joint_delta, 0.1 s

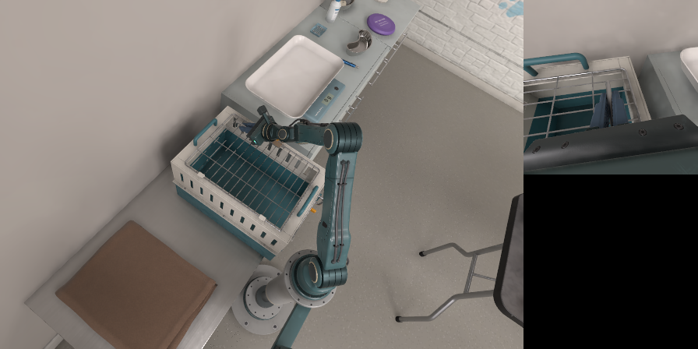R joints 47 40 109 -32 -11 -45, 498 -312 327, 79 -7 -61, 2 -99 14, 8. Camera 193 289 1219, 13 -47 -87, -81 -56 17

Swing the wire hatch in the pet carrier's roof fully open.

R495482508513501498493
